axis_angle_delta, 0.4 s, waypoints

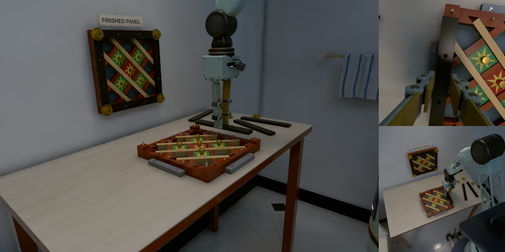R 638 83 83, 0 -1 -100, 0 100 -1, 29. Base. Camera 92 876 359, 64 -71 -29, -75 -66 -3

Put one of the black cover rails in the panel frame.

position: -0.1 0.1 -0.5; rotation: 0.92 0.38 -0.07 0.8; gripper: 0.2
base: 0.0 0.0 0.0
